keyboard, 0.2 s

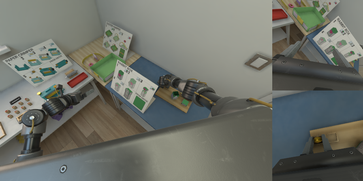R 281 843 574, 29 86 41, 82 0 -58, 28. L -348 601 356, 31 56 77, 93 -35 -12, 110. Camera 1625, 0 85 52, 100 0 0

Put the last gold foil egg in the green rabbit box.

R> w1 x4
